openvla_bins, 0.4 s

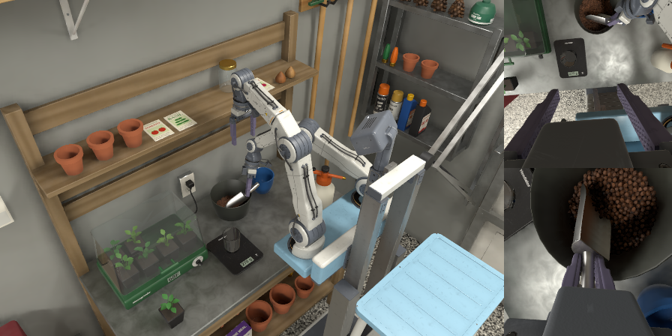R -22 119 2022, -14 91 39, -12 -40 91, 17. L -32 -116 1597, 0 76 65, 76 -42 49, 80. Camera 1521, 0 -76 -65

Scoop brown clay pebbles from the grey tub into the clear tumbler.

128 128 128 128 128 128 0 128 128 128 128 128 128 255
